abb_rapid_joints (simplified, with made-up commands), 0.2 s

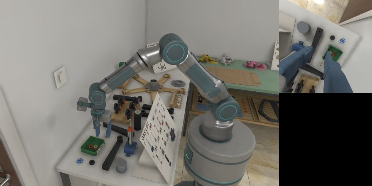R joints -6 38 90 -5 49 109, 647 52 183, 6 -6 -100, 98 -16 7, 37. Torso joints 164. Base. Camera 446 853 908, 0 -86 -52, -100 -1 1
MoveAbsJ [-6.3,37.7,89.5,-4.9,49.5,108.7], v10, fine, tool0;
g_MoveTo 37.5;
Set_torso [164.4];
Set_base [0.0,0.0,0.0];

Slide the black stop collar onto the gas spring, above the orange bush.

MoveAbsJ [-7.0,44.2,85.1,-3.9,45.4,108.7], v300, fine, tool0;
Set_base [-0.2,0.0,0.0];
